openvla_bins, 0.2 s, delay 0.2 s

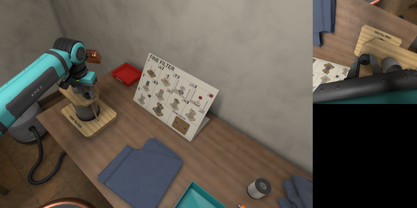R -305 -42 810, -1 64 77, -99 -12 8, 29. Base. Camera 1654, 1 -65 -76

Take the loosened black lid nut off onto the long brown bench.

128 128 128 129 73 62 0 128 128 128
